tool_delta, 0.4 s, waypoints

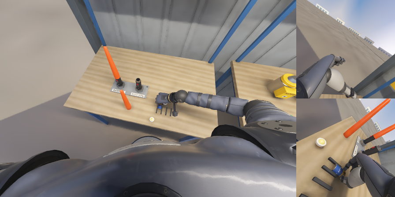R 91 718 313, 4 98 17, -98 1 21, 7, tips 15 30 124, 16 61 126, 7 44 67, -10 41 60, -21 40 54. L -503 137 243, 2 34 94, 100 3 -3, 96, tips 15 12 123, 21 -106 124, 4 -106 125, -13 -107 122, -28 -104 102. Base. Head -8 64. Camera 747, 0 90 44, 100 0 0

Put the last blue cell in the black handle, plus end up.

R497499501500500500505t500496500i500504500m500500501r500499501l500500501 L500500500 B500500500
